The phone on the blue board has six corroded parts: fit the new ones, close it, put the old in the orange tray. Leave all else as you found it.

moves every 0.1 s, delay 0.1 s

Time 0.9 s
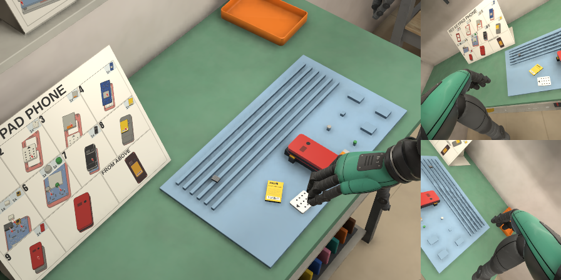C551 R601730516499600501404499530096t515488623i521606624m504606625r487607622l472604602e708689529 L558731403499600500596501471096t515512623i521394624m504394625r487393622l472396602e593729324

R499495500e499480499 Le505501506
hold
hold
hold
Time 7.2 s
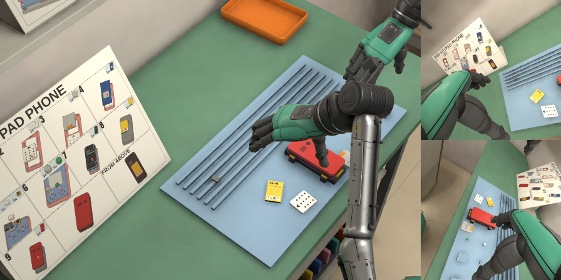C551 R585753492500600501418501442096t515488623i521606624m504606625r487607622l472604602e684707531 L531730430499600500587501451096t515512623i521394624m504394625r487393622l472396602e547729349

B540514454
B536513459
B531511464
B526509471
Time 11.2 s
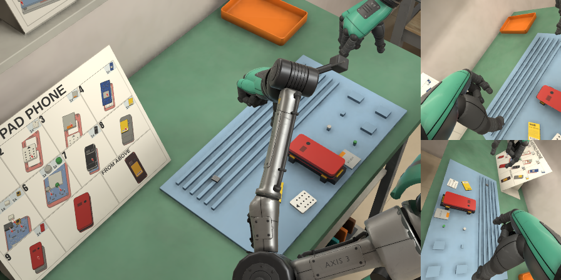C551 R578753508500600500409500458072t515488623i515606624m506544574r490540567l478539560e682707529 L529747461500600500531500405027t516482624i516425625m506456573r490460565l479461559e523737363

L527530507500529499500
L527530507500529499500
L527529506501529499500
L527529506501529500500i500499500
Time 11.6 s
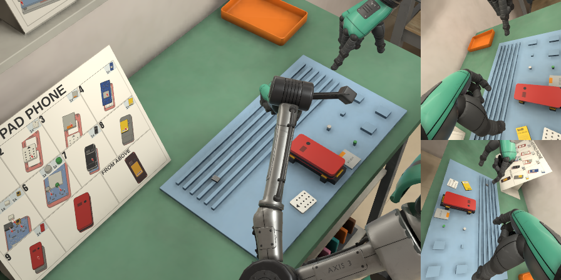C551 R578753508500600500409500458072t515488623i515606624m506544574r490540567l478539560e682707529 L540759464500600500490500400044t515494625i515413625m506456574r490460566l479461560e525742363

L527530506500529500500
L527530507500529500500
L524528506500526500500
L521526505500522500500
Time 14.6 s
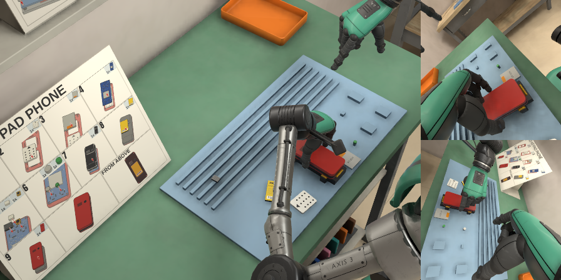C551 R578753508500600500409500458072t515488623i515606624m506544574r490540567l478539560e682707529 L556787468499600500436500423039t515491625i515418625m506456574r490460566l479461560e531751369

Lt500497500i500505500
Lt500497500i500505500
Lt500496500i500499500
Li500499500
Li500505500
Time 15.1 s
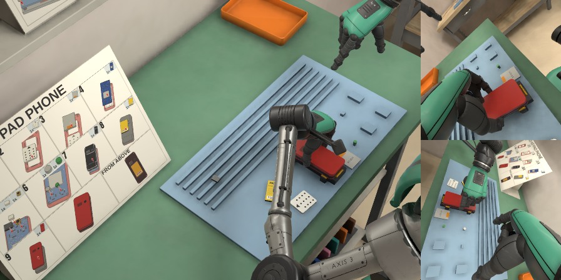C551 R578753508500600500409500458072t515488623i515606624m506544574r490540567l478539560e682707529 L556787468499600500436500423033t515486625i515420625m506456574r490460566l479461560e531751369

Lt501492499i501513498m500500497r500500498l500500498
Lt501485498i502519497r500500497
L500500500500501500500t501484498i502519497m500500497l501500497
L500501500500502500500t501482497m500500497r500500497l501499497
L500501499500503500500m500500497r500500497
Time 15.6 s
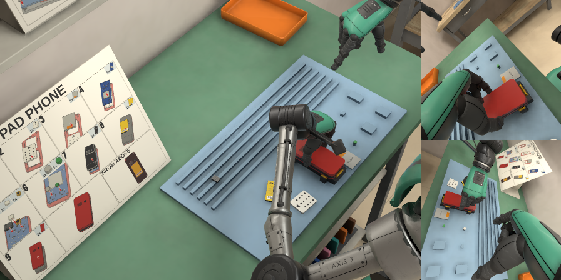C551 R578753508500600500409500458072t515488623i515606624m506544574r490540567l478539560e682707529 L556787468500600500435500424031t515486624i515423625m506456571r490460563l479461557e531751370

L500500499500504500500i502518496m500500497l500500498
L500500500500505500500i502519496m500500497r500500497l500500498
L500500500500505500500
L500500500500504500500m500500497r499499497l500499498
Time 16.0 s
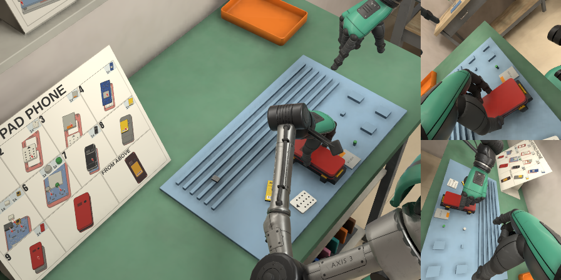C551 R578753508500600500409500458072t515488623i515606624m506544574r490540567l478539560e682707529 L556787468500600500431500428031t516485624i514423625m506456567r491460559l479460554e530751371

L500500499500504500500
L500500499500503500500t498483498m500500497l500499498
L500500499500502500500
Lm500499498r500499499l500499499
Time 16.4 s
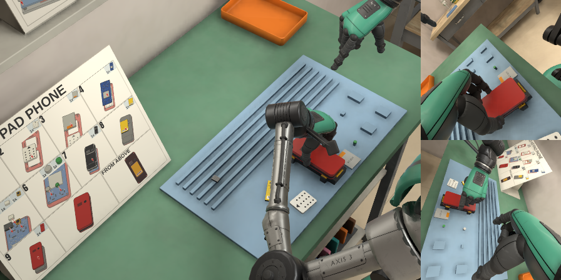C551 R578753508500600500409500458072t515488623i515606624m506544574r490540567l478539560e682707529 L556787468500600500428500431031t517485624i514423625m506456564r490459557l478459552e530751371

hold
hold
L499500500500499500500t497483497r500498499
L500500500500496500500
L500499499500495500500
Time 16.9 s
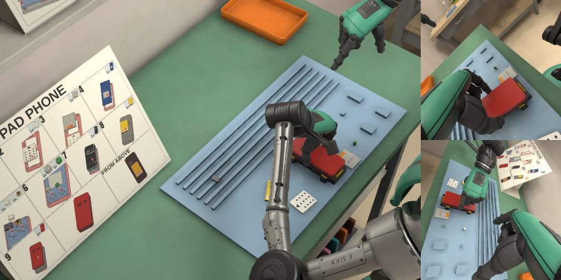C551 R578753508500600500409500458072t515488623i515606624m506544574r490540567l478539560e682707529 L556787468500600500429500430031t516485625i514423625m506455563r490457556l478458551e530751371

L500499499500495500500
L499499500500495500500
L499498500500495500500
L500495500
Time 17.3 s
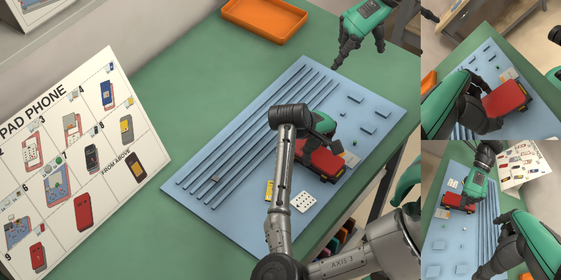C551 R578753508500600500409500458072t515488623i515606624m506544574r490540567l478539560e682707529 L556787468500600500434500425031t514485624i514423625m506455563r490457556l478458551e531751370

L500493500
L500490500
L500489500
L500492500
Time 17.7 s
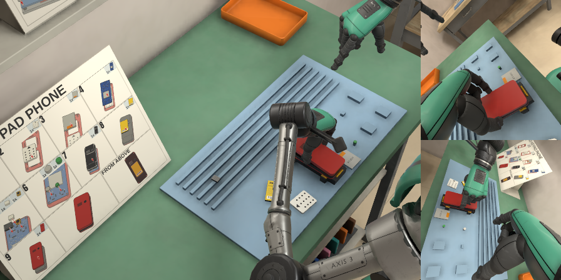C551 R578753508500600500409500458072t515488623i515606624m506544574r490540567l478539560e682707529 L556784468499600500436500423031t514486624i515423625m506455563r490457556l478458551e530751370

hold
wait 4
Lt502482498
hold
hold
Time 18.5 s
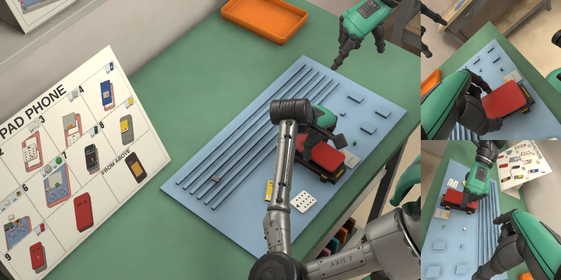C551 R578753508500600500409500458072t515488623i515606624m506544574r490540567l478539560e682707529 L556782468500600500435500424032t513486624i515424625m506455563r490457556l478458551e530750370

L499494500
L494488501
L481488505500499500500
L467492509t503482497
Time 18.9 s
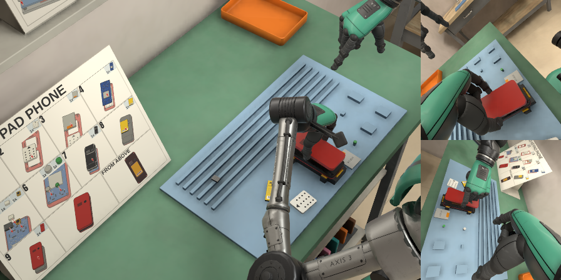C551 R578753508500600500409500458072t515488623i515606624m506544574r490540567l478539560e682707529 L554780468500600500435500424032t513486624i515424625m506455563r490457556l478458551e529749371

L455496512
L448498514499499499500
L445499514
L444500515
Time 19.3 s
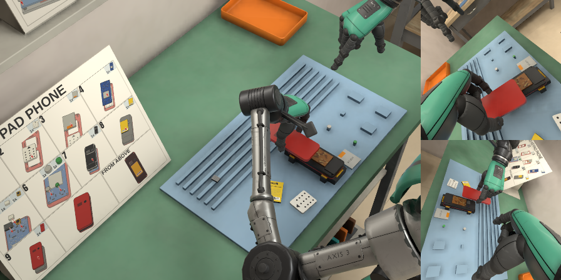C551 R578753508500600500409500458072t515488623i515606624m506544574r490540567l478539560e682707529 L536778473501600499437500423032t514486624i515424625m506455563r490457556l478458551e527746377

L444501515500499501500
L446504514
L453511512500499500500
L463519509500499500500
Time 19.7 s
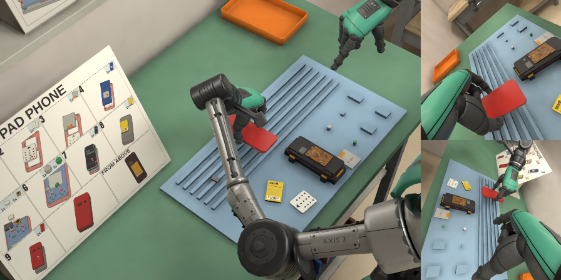C551 R578753508500600500409500458072t515488623i515606624m506544574r490540567l478539560e682707529 L514779478501600499437500422032t514486624i515424625m506455563r490457556l478458551e525742387

L478524506
L491524502
L500520500
L501514499t501486498i502514498
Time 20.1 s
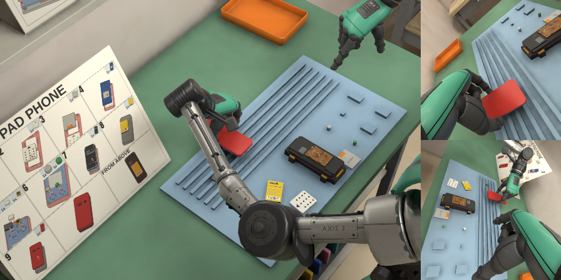C551 R578753508500600500409500458072t515488623i515606624m506544574r490540567l478539560e682707529 L506788480502600499438500422032t514486624i515424625m506455563r490457556l478458551e527743391

L501507500t500495500i500505500
L500502500t500501500i500499500
Lt500501500i500499500
Lt500502500i500498500
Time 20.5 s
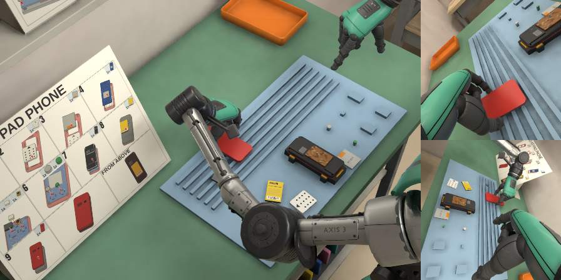C551 R578753508500600500409500458072t515488623i515606624m506544574r490540567l478539560e682707529 L507791480501600499438500422034t514488624i515422625m506455563r490457556l478458551e527743391

Lt500502500i500498500
Lt500505500i500494500m500500502r500501501l500501501
Lt500506500i500492500m500501506r500500503l500500503
Lt501505500r500501505l501502505
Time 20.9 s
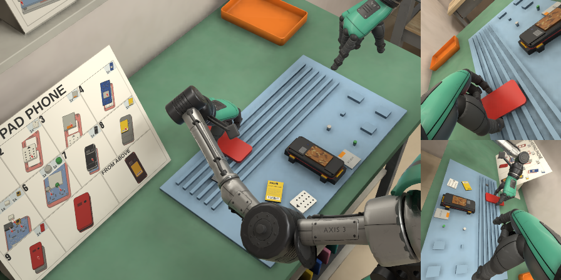C551 R578753508500600500409500458072t515488623i515606624m506544574r490540567l478539560e682707529 L507791480501600499438500422040t514491624i515418625m506455564r490457556l478459552e527743391

Lt501502500m500500506r500503505l500501503
Lm500500506r500502505l501502504
Lr500501504
Ll501501503
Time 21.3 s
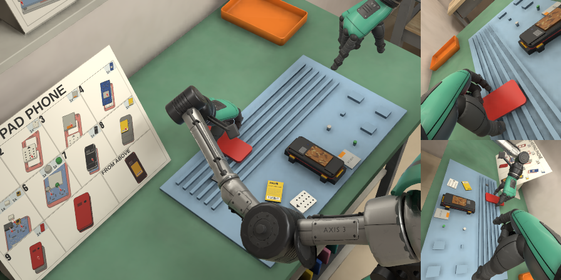C551 R578753508500600500409500458072t515488623i515606624m506544574r490540567l478539560e682707529 L507791480501600499438500422045t515494624i515413625m506456572r490460563l478461557e527743391

Lm500500501r500500502
Lm500500501r500500502
Ll500500501
R499500498t500505501i500495501 L500496500
R498502495500499500500t500511502i500490502 L500491500e496494498
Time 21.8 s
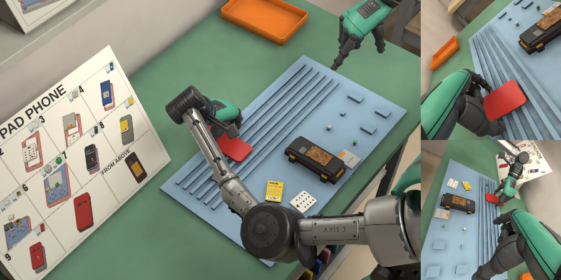C551 R578753508500600500409500458070t515489623i515604624m506544574r490540567l478539560e682707529 L507791480501600499438500422045t515494624i515413625m506456574r490460566l479461560e527743391

R496504491500497500500t500512501i500489501 L500484500
R494507488500496500500t500511500i500487496 L500479500
R492509484500495500500t500510494i500489491 L505476499499501499500t500495500i500505500
R491511481500494500500t500511487i500488484 L515473499497503496500t500490500i500511500
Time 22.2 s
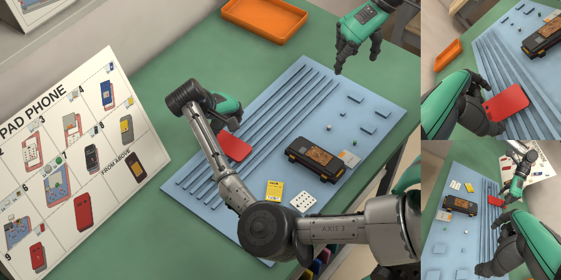C551 R576755503500600500412500453046t515504624i516586621m506544574r490540567l478539560e679708530 L507783480501600499438500422043t515493624i515414625m506456574r490460566l479461560e525740390

R489513477500493501500t501511483i501489486 L524476500495505494500t500489500i500511500
R487514474500492501500t500509487i500495492 L529483500493507493500t500490500i500512500
R486516471500492501500t500505493i500497497 L531491499492507492500t500491500i500512500
R485516471500492501500t500504498i500498500 L532494499492507492500t500491500i500513500
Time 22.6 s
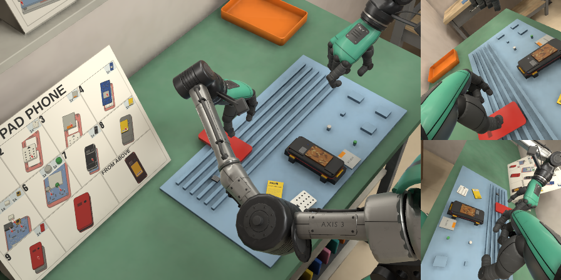C551 R571761493499600500417500444029t516517607i516577608m506544574r490540567l478539560e670710532 L518776480510599490432499427023t515481625i515429626m506456574r490460566l479461560e525739393

R485516471500491501500t500501500i501496499r500500499 L532496499493507492500t500491500i500506500
R486516471500491500500t500506499i501492498m500500498r500500498l501501498e471505502 L532497499493507492500t500496500
R486517470500491501500t500502500i500498500m501500500r500500499l501500500 L533498499492507493500t500495499i501507498m500500499r500500499l500500499
R486517471500492501500t501500500i499502501m500500501 L533497499491507493500t500498500i500503500m500501500r500501500l501500500
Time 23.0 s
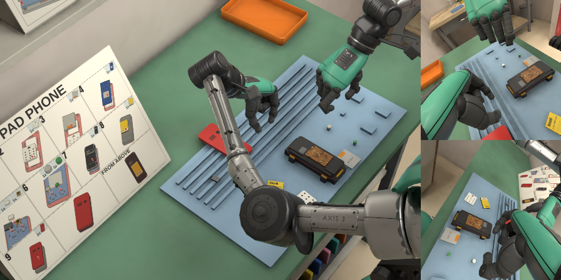C551 R565768481499600500424499435021t516521606i517570607m506544573r490540565l479539559e659713532 L531775479519596479425500434012t515473624i515436625m506456574r490460566l479461560e527740398

R486517471500492501500t500498500i499504501m500500501r500500501 L532498499492507493500t500499500i500502500m500500501
R486517473500492501500t500499500 L530501499493507494500t501493498i501505498m500500499r500500499l500499499
R488519475500492501500 L526505497494505495500t500498500i500499500m500499500r500499500l500499500
R490519479500494501500 L520509495495504497500t500497499i500502499
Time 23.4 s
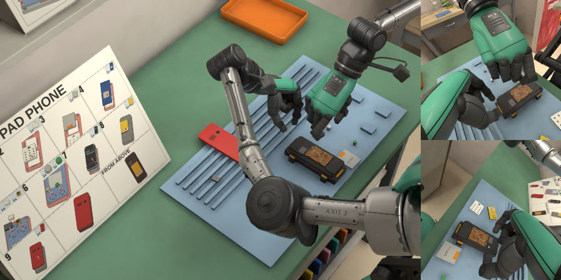C551 R559775470498600500432499426025t516519606i516574608m506544574r490540566l479539560e647718531 L544775478524592467419500441004t516468623i516442624m506456574r490460565l479461559e530741403

R493518485500496500500 L514512494497502498500t500493498i501507498m500500498r500500498l500500499
R496517492e491505497 L508513494t501486496i502514495m500500497r500500497l500500497
R499515497500499500500 L504511495i502512496m500500497
R500511500 L502508497t499507502i498490503m500500502r500500502l500500502
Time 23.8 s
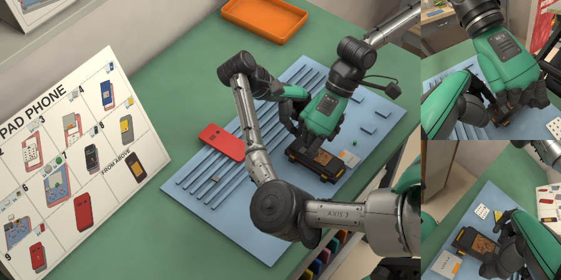C551 R557782466499600500435499424025t516520606i516574608m506544574r490540566l479539560e643720529 L548780476525590464418500443000t516460621i517449622m506456571r490460563l479460557e532744401

R500507500 L502505498t499509503m500500502r500500502l500501503
Lm500500502r500500502l500500502
Lm500500501r500500501
hold
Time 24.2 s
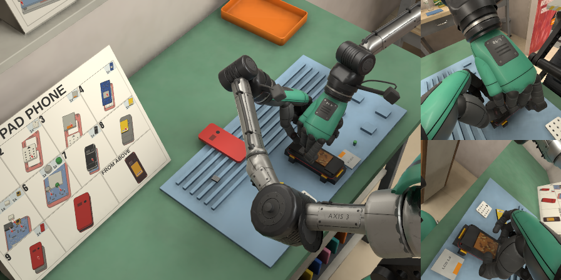C551 R557784466498600500435499424025t516520606i516574608m506544574r490540566l479539560e643721529 L548781475525590465418500443007t515469624i515438625m506456574r490460566l478461559e532745401

L500500500
R501500500 L500501500
R501505499 L500504499
R501510498499500501500 L500507498
R500513498 L500510497
R500511500 L500510498
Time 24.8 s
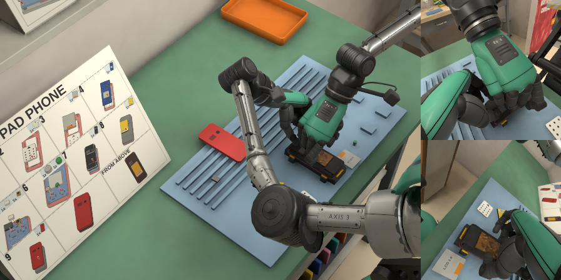C551 R557787466498600499435498424025t516520606i516574608m506544574r490540566l479539560e643723529 L548783475525590465418500443007t515469624i515438625m506456574r490460566l478461559e532746400

R500507500 L500509499
L500508500
hold
hold
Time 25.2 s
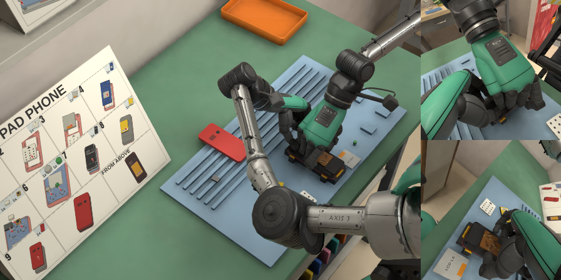C551 R557789466497600499435498424025t516520606i516574608m506544574r490540566l479539560e643724528 L548785475525590465418500443007t517469624i515438625m506456574r490460566l478461559e533746400

Rt501504500i501495500
Lt498500500
Ri501495500 Lt497500500
Rt500503500i500495500 Li500499501
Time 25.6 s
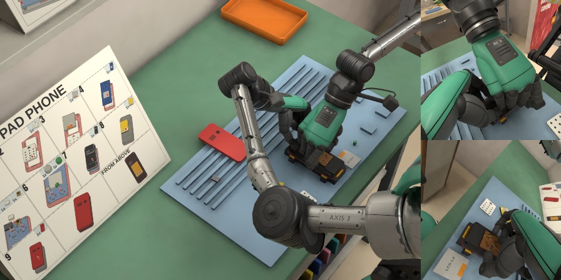C551 R557789466497600499435498424019t517523606i517570608m506544574r490540566l479539560e643724528 L548785475524590465418500443007t517469624i515438625m506456574r490460566l478461559e533746400

Ri500495500 Lt497499500
Rt500498500i500499500 Li500498501
Rt500501499i501498499m500500499r500500499l500500499 Lt496499500
Rt500503499i501497498m500500497r500500497l500500498
R500499501t500503499l500500497 Li499497500
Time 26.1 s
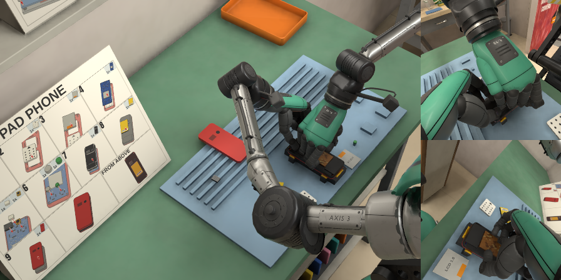C551 R557789466497600499435498424018t517523606i518568608m506544573r490540565l479539559e643724528 L548785475525590465418500443007t517469625i516439626m506456574r490460566l478461559e533746400

R500497501t500504499i500495498m500500497r500500497 Lt495499499
R499494500t500504499i501493498m500500497r500500497l501500497
R499491500t500505498m500500497r500500497 Lt494499500
R500492500t500506497i501492497m500500497r500500497l501501498
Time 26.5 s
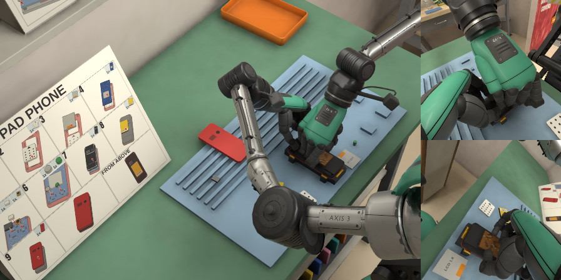C551 R557787466497600499435498424017t517524607i517568608m506544569r490540561l479539555e643723529 L548785475524590465418500443007t516469624i515438625m506456574r490460566l478461559e533746400

Rm500500497r500500497l500501498 Lt498497500i500501500
R500498501m500500497l500501498 Lt499493498i501507498m500500498r500500498l501500499
Lt499492498i501509498m500500497r500500497l501500497
Rm500500497r500501498l500501498 Lt499494498i501505499m500500497
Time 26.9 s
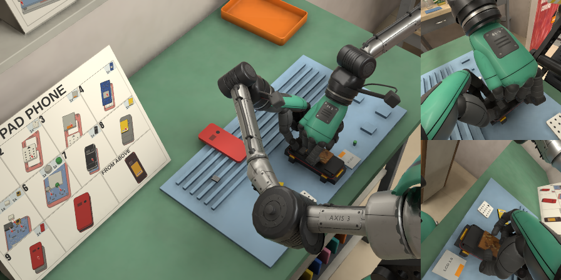C551 R557786466497600499435498424017t517524607i517568608m506544565r490540559l479540553e643723529 L547785475524590465418499443002t517467624i516443624m506456572r490460564l479461558e533746400

Lt498505500i499492501m500500502r500500502l500500502
L503500499t497509501i499488502m500500502r500500502l500500502
Rm500501499r500501499l500501499 L502494500t496510501
R500500500 L498485503t497509501i499493501m500500501r500500501l500500501
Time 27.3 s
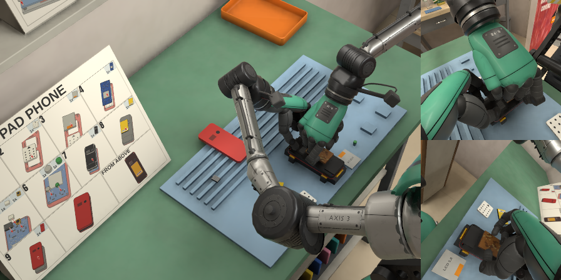C551 R557786466497600499435498424017t517524607i517568608m506544563r490541557l478541551e643723529 L548785475524590464418499443013t515473624i516435625m507456574r490460565l479461559e533746400

R500499500 L494477504501499500500t499503500i499498500e493489502
R500492500r499501499 L486477495503493502500t501498500
R500485502500501500500 L479482481506487505500i500501500
R497481514500506500500 L474489468509482507500
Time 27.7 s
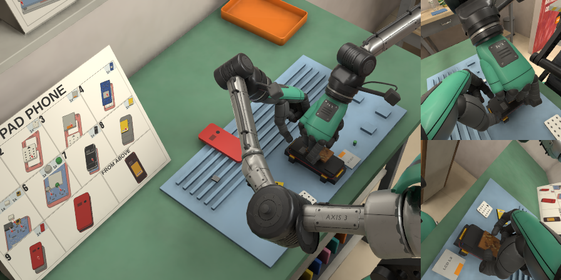C551 R557783466497600499435497424018t517524607i517568608m506545563r490542556l478542551e644722529 L543777473524592470423499436015t515474625i515433625m507456574r490460566l479461560e528744394

R494483528499512500500e515489505 L473495460510480509500
R491489543498518501500e520490505 L472499457509479510500
R490494553498522502500 L474500458508479511500
R490499558498524503500 L474500459507479511500
